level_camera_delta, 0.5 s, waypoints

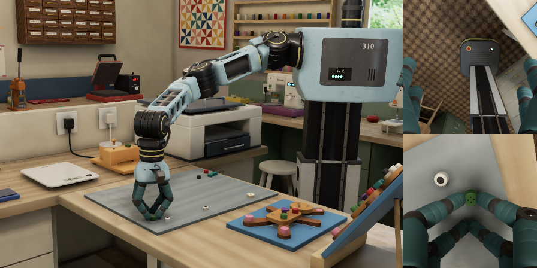R -114 432 1109, 0 100 0, -94 0 -35, 10, tips 18 -12 130, 19 14 131, -19 5 130, -19 -7 130. L 567 106 1172, 0 100 0, -100 0 3, 112, tips 19 66 131, 19 -66 131, -19 -66 131, -19 66 131. Base. Camera 455, 0 21 98, 100 -2 0

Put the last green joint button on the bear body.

R508471499500497500490t500506498i500490496m500491496r500509496 L500500500 B500500500
